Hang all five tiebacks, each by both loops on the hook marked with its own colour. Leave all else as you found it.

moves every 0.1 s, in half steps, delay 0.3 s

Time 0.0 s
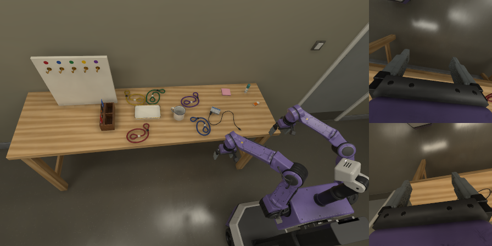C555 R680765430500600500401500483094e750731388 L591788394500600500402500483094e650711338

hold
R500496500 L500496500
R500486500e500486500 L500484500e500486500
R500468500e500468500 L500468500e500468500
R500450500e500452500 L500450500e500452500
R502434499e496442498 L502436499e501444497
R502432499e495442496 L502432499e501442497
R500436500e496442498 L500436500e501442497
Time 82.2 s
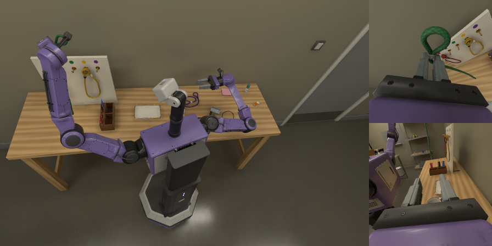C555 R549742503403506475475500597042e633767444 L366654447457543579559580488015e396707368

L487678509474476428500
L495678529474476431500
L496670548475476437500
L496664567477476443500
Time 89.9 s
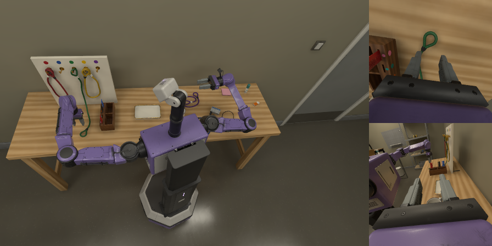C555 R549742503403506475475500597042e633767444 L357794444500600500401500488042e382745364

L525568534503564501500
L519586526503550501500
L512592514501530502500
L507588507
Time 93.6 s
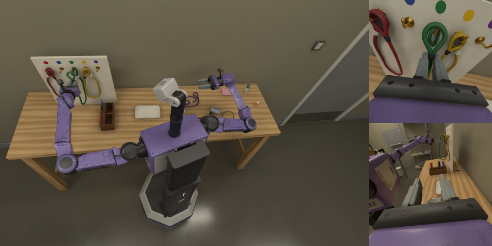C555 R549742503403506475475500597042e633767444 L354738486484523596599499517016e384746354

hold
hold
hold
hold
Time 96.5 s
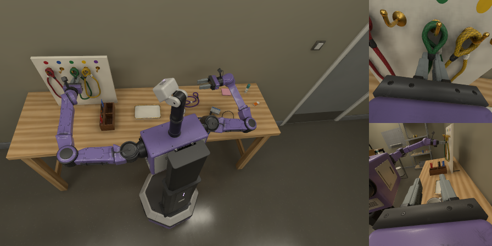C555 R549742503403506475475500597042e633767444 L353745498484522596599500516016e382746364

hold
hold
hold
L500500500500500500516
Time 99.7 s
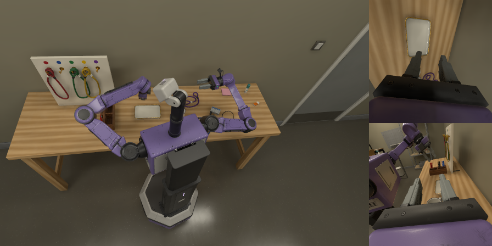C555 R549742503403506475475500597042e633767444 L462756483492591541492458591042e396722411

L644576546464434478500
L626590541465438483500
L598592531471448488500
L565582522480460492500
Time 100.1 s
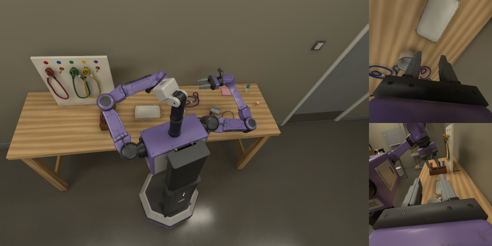C555 R549742503403506475475500597042e633767444 L491766492496599516450484585042e423724437

L535558513489476495500
L513532506495488496500
hold
hold
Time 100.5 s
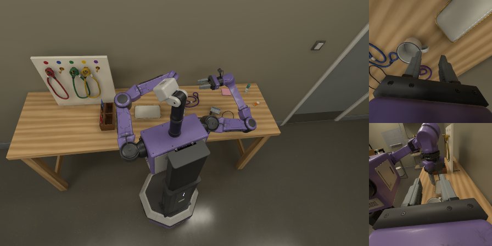C555 R549742503403506475475500597042e633767444 L503778495499600501430498572042e436731444

hold
hold
B500500496
B499500484
B499500468
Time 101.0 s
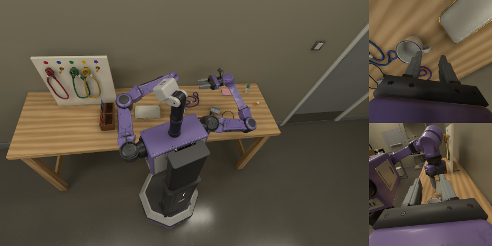C555 R549742503403506475475500597042e633767444 L504781496500600500428500569042e438734445

R503500498 L504500499 B498500451
R506500498 B498500439
B497500429
L502500499 B497500424
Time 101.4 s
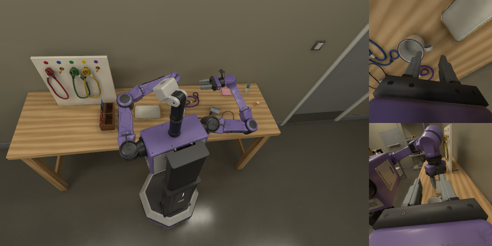C555 R555742501402506480480500598042e637767435 L510781496500600500432500573042e442734450

B497500422
R501498497 B497500425
B498500432
B498500442
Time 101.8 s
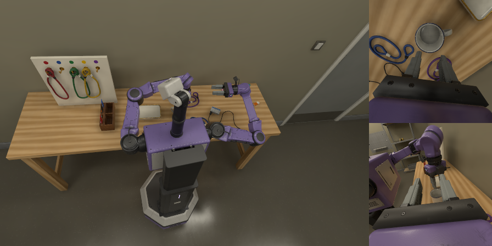C555 R575742491400506497497500600042e643767415 L530781495500600500445500584042e453734460

B498500455
R497500502 L497500502 B498500470
R497500502
R495500503 L494500502
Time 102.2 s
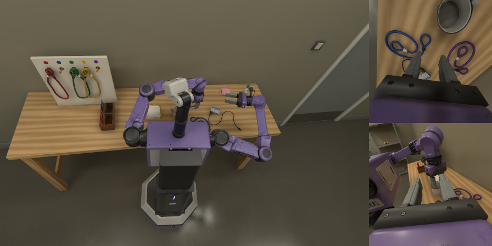C555 R594742477401506516516500599042e647767389 L551781489500600500462500593042e469734470

hold
hold
hold
hold
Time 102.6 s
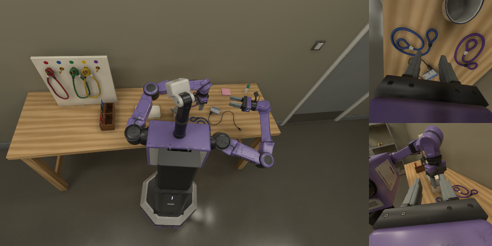C555 R599742472403506522522500598042e647767382 L556781487500600500468500595042e474734472

R500500500
L500500500
hold
hold
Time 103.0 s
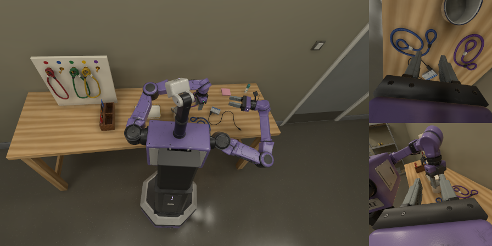C555 R598742473402506521521500598042e647767382 L555781487500600500467500595042e473734472

hold
L504516502500500500493
L508534504500500500485
L514562507500498500500
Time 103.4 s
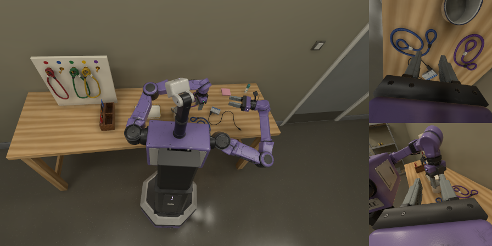C555 R598742473402506521521500598042e647767382 L555781487500600500467500595042e473734472

L520582508
L523596509
L523602509500498500500
L520604508
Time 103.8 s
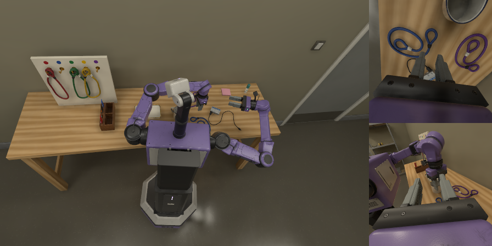C555 R598742473402506521521500598042e647767382 L557786488500600500467500594027e474736472

L517604508
L514596507502498499500
L511586505
L507566503
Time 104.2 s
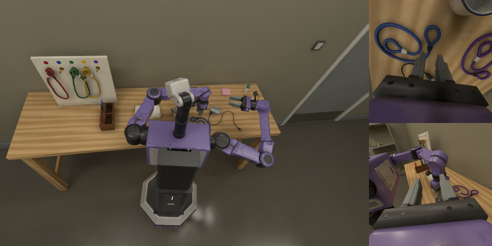C555 R598742473402506521521500598042e647767382 L561805489500600500466500594027e479747472

L503546501
hold
L500510500
hold
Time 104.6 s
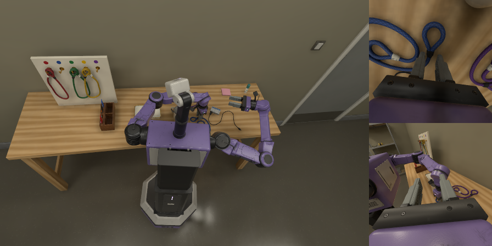C555 R598742473402506521521500598042e647767382 L562816490500600500465500594027e480753472

hold
hold
L500500500500500500473
hold
hold
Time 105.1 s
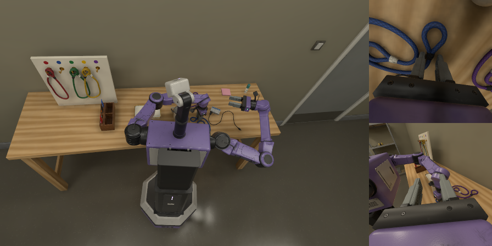C555 R598742473402506521521500598042e647767382 L562818490500600500465500594027e481755472

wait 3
L498482501
L498458501502502499500
L497414502505504497500
L497378502508508494500
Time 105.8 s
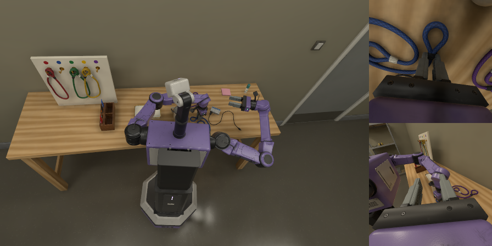C555 R598742473402506521521500598042e647767382 L562818490500600500465500594016e481755471

L497346502513510494500
L495332503516512492500
L494324506519512490500
L493322507523514487500
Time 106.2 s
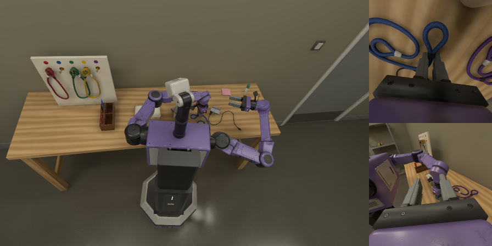C555 R598742473402506521521500598042e647767382 L562808490502600502467498594016e479749472

L491322508524514486500
L490322507528516484500
L491322508529516483500
L491320508531516482500
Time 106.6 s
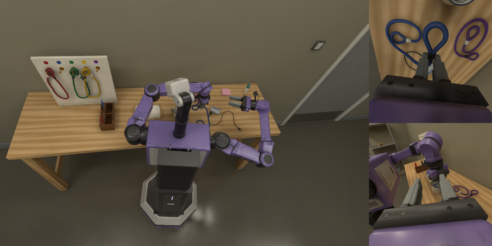C555 R599742473402506521521500598042e647767382 L561781491508599512473490596016e474735472

L489320509533516481500
L489318509536516481500
L489318509538516482500
L487318509540516481500
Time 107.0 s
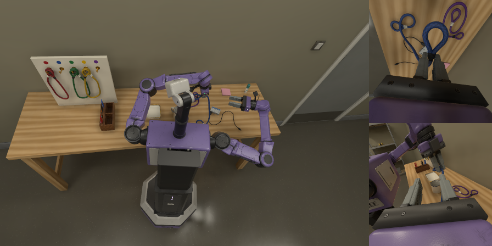C555 R598742473402506521521500598042e647767382 L560753493518595526480478595016e469721469

L484318508541516482500
L479318509541516482500
L471320507543514486500
L460322505543514488500
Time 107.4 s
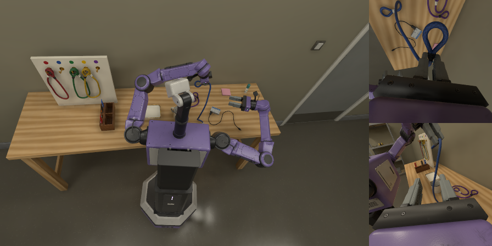C555 R598742473402506521521500598042e647767382 L558724494530586541485461591016e465710463

L445326500543514493500
L430334496542512498500
L411344492542510506500
L395354490539508512500
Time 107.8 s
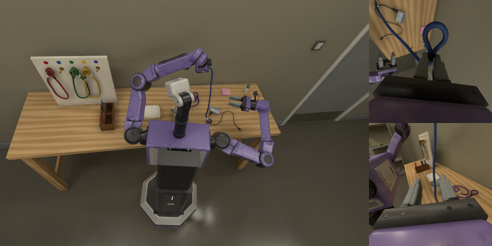C555 R598742473402506521521500598042e647767382 L554696495541572556488443581016e461701457

L377366485535508517500
L368380482532506522500
L356396478530504528500
L348410476527502530500
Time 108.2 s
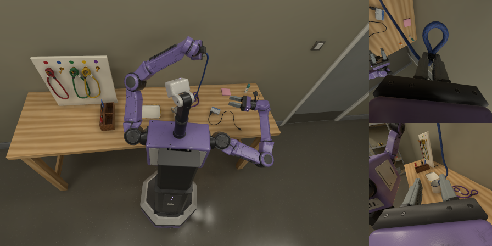C555 R598742473402506521521500598042e647767382 L542670495545558568494426567016e455694449

L339422475523500535500
L334434473520498537500
L328444472517498539500
L324454470513498542500
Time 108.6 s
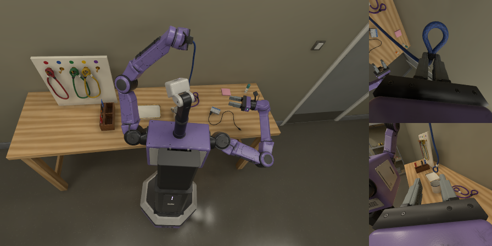C555 R598742473402506521521500598042e647767382 L520652492540551576507415553016e445688440

L321462470510496544500
L320470468508494545500
L320478468507494546500
L319484466505494547500e450508447
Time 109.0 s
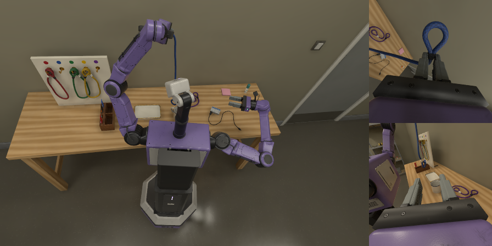C555 R598742473402506521521500598042e647767382 L490642487528550582527414543016e432686428

L318490467503492548500e451512451
L316494468502492549500e453516462
L316500468499490549500e455520472
L316502466499490549500e456524484
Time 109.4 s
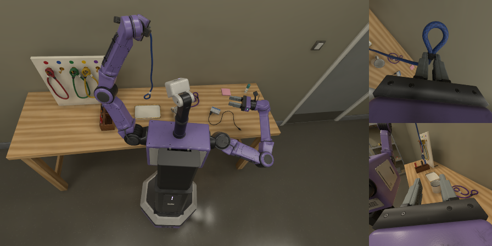C555 R598742473402506521521500598042e647767382 L466638483515551585544420541016e425686420

L318506465498490547500e455528489
L318508465498492547500e456530491
L316510466496492548500e456532491
L316512466496492548500e456532491
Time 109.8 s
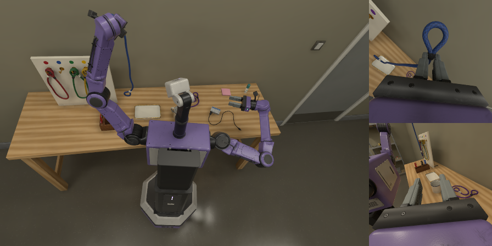C555 R598742473402506521521500598042e647767382 L437638478498552586562433542016e417689415

L318516465495492547500e456536491
L320520463495492547500e456538491
L321524462494492545500e456542491
L321530462492494546500e456544491
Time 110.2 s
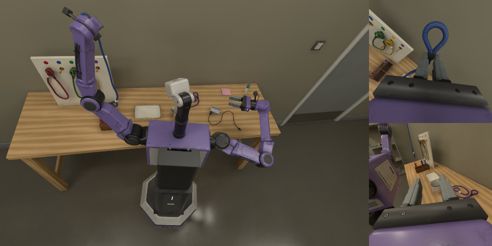C555 R598742473402506521521500598042e647767382 L404639472480549585576454545016e408696413

L323536461491494544500e456548491
L328546461490496543500e456554498
L332556460490498540500e456560505
L341570459488500537500e456566513
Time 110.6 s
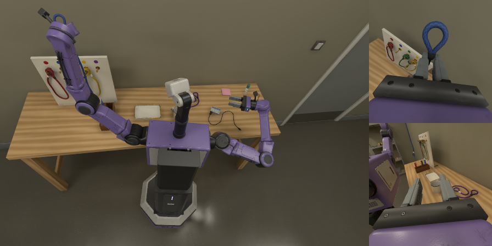C555 R598742473402506521521500598042e647767382 L376643466466545582584475548016e401702412

L354588460488502532500e451578506
L370608459486506526500e449588495
L398630462484510515500e447604482
L429648465483516507500e450614475
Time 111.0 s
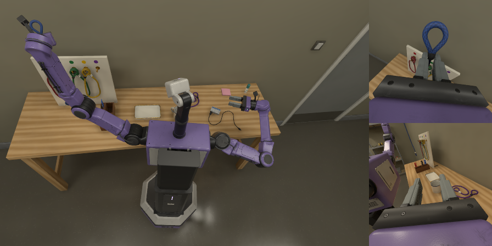C555 R598742473402506521521500598042e647767382 L350652460457541580587496549016e394712413

L463664474483520497500
L489672483483524489500
L506676498485526484500
L514676514486526483500
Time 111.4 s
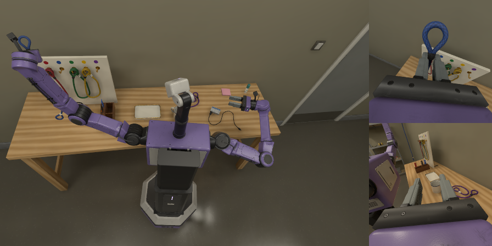C555 R598742473402506521521500598042e647767382 L335669455456543579589507545016e388724411

L517674537489526483500
L515666559492524484500e506608448
L512652583494522487500
L508634603496520491500
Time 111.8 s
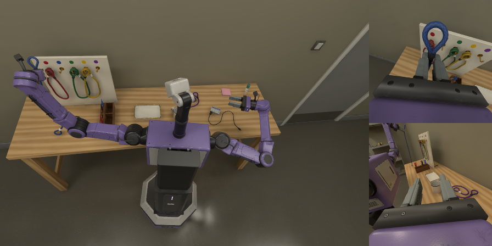C555 R598742473402506521521500598042e647767382 L334700454470552580595505532016e383750401

L504608610499516496500e508544490
L501582607e504526499
L500556587502506499500e503512501
L499534563
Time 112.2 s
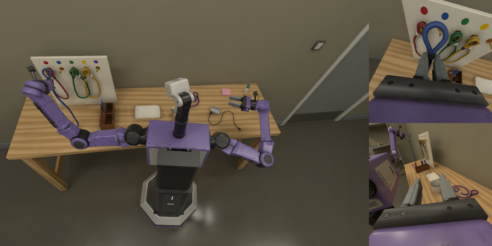C555 R598742473402506521521500598042e647767382 L336721464482557580598501522016e384761397

L500516536503502501500
hold
L500502507
hold
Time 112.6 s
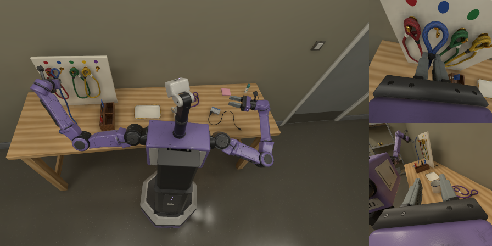C555 R598742473402506521521500598042e647767382 L336733478486557581599500517016e385764397

hold
hold
hold
L502502506
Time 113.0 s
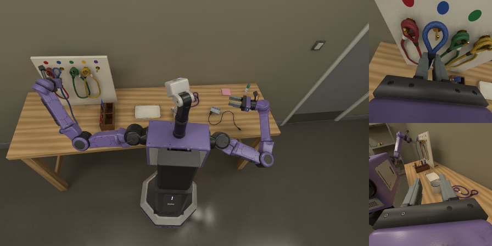C555 R598742473402506521521500598042e647767382 L336733481486556582599500517016e385764397

L503508512
L507516522
L507522529
L505528533
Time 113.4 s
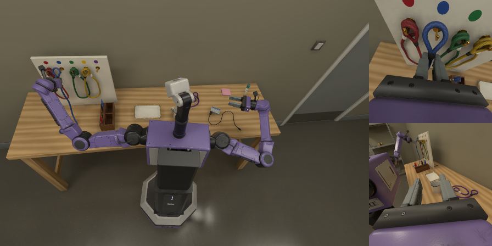C555 R598742473402506521521500598042e647767382 L336734481486556582599500517016e385764397

L502532532e502504492
L501536531
L497536528
L497530524
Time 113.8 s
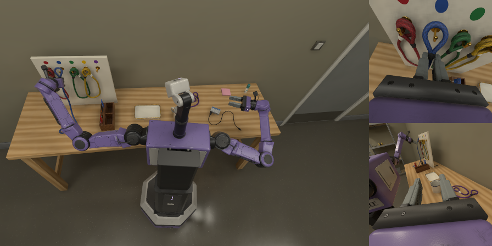C555 R598742473402506521521500598042e647767382 L337736485486556581599500517016e385765397

L497524521
hold
hold
hold
